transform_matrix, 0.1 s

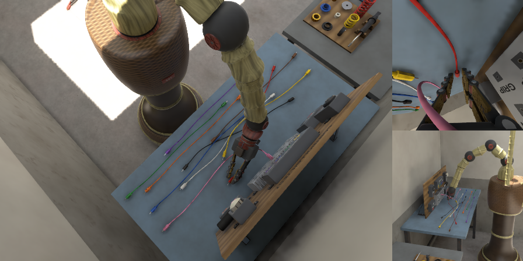R 679 10 26, 42 -62 -66, 91 27 33, 24. Base. Camera 679 -134 1046, -25 12 -96, 55 83 -4
matrix: 0.029 0.905 0.424 0.679 0.740 0.266 -0.618 0.010 -0.672 0.332 -0.662 0.026; gripper: 0.024
base: 0.000 0.000 0.000

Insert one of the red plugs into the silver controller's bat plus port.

matrix: 0.028 0.901 0.434 0.677 0.742 0.272 -0.613 0.011 -0.670 0.339 -0.661 0.023; gripper: 0.000
